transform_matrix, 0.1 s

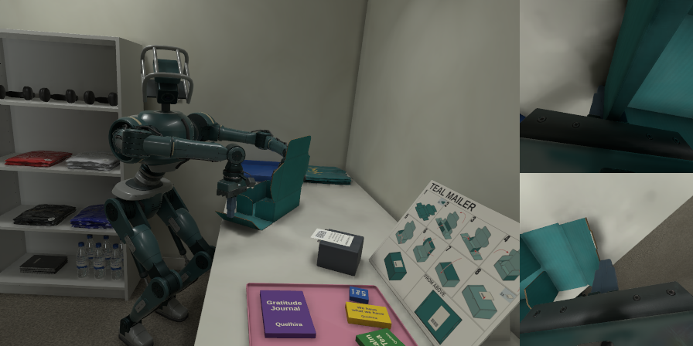R 515 -204 66, 0 -2 -100, -4 -100 2, 0. L 490 195 21, -29 1 -96, -3 -100 0, 9. Base. Camera 1107 -1132 502, -45 86 -25, 87 48 7
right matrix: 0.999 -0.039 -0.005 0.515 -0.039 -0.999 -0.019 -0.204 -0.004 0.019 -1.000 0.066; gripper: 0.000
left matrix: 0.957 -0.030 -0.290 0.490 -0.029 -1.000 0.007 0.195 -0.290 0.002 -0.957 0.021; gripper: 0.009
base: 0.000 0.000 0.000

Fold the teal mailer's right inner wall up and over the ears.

right matrix: 1.000 -0.030 -0.006 0.518 -0.030 -1.000 0.008 -0.181 -0.006 -0.008 -1.000 0.080
left matrix: 0.930 -0.021 -0.366 0.485 -0.022 -1.000 0.002 0.197 -0.366 0.006 -0.931 0.005; gripper: 0.006
